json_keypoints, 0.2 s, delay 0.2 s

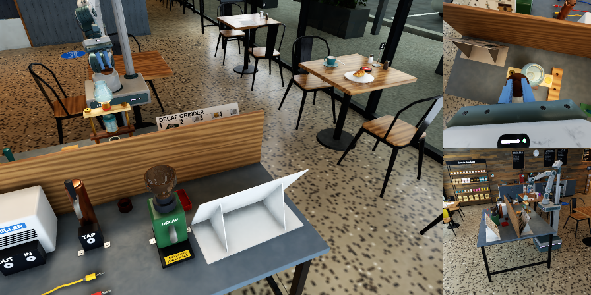R 405 15 487, 45 13 -88, 27 -96 0, 18. Base. Camera 1790 10 949, -75 31 -58, 38 92 -1
{"arm": {"points": [350.6, -0.7, 592.6, 399.5, 33.1, 486.6, 409.9, -3.9, 486.6]}, "base": [0.0, 0.0, 0.000]}

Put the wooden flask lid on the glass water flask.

{"arm": {"points": [348.9, -41.1, 586.5, 403.1, -22.9, 480.5, 406.0, -42.9, 480.5]}, "base": [0.1, 0.0, 0.000]}
